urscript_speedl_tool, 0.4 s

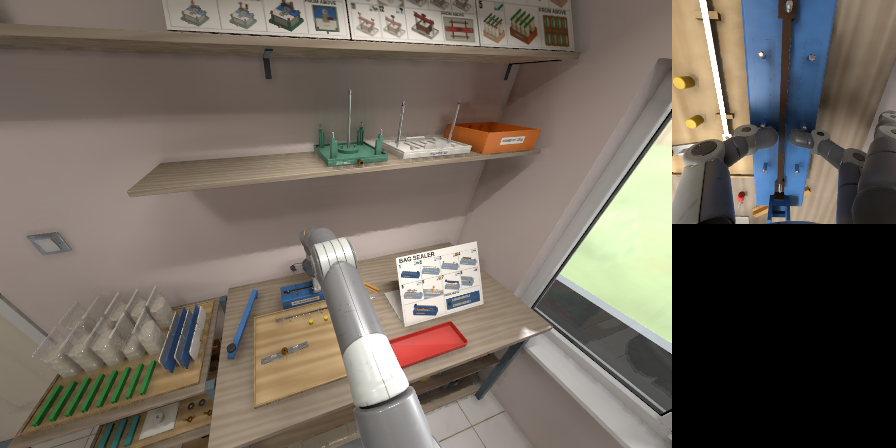R -102 818 754, -1 100 0, -28 0 96, 13, tips 0 -20 158, 30 122 160, 0 16 160, -30 125 157. Base. Camera 886, 0 53 85, 100 0 0

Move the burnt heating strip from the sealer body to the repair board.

speedl(in_tool([0.000, 0.000, 0.000, 0.00, 0.00, 0.00]), a=5)
rq_move(255)
set_thumb([0.000, 0.008, 0.000])
set_index([0.000, 0.000, 0.000])
set_middle([0.000, -0.014, 0.000])
set_ring([0.000, 0.000, 0.000])
set_base([0.000, 0.000, 0.000])
